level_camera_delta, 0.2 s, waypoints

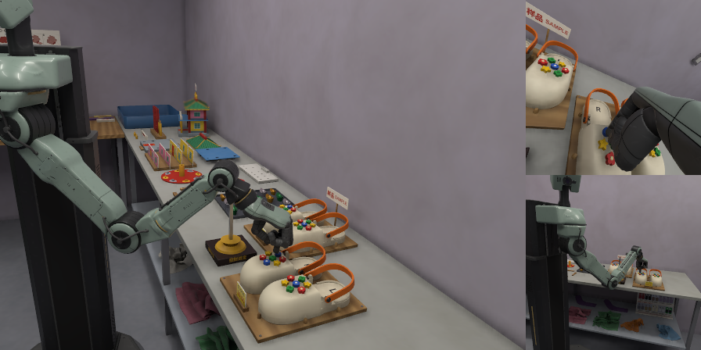R 60 563 1000, 11 99 0, 99 -11 -9, 0, tips 27 52 97, 24 55 148, 8 52 90, -14 49 80. Base. Camera 667, 1 33 95, 100 -4 0

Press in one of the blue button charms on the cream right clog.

R498523499500500502500t500501500i499503501m500500500r500500500 B500500500
